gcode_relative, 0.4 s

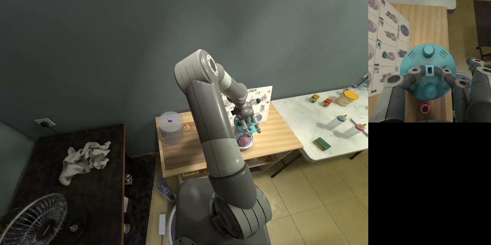R 569 -236 268, 4 -49 -87, -99 -16 5, 13, tips 0 -19 175, 30 95 176, 0 17 176, -30 95 176. Camera 12 157 1034, 57 1 -82, 1 -100 0

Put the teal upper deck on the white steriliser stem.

G91 G1 X-2.7 Y-9.8 Z-24.0 A0.0 B0.0 C0.0 S0.0
